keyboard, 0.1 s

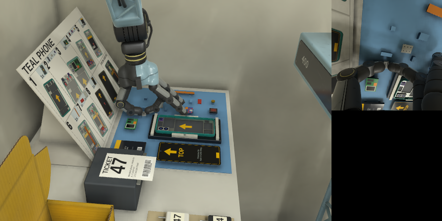R -55 613 906, 11 99 1, 99 -11 9, 5, tips 0 -16 158, 30 116 165, 0 12 160, -30 117 163. Camera 618, 1 55 83, 100 -2 0

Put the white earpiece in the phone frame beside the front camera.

> x5 index 0 1 -1 ring 0 -1 1
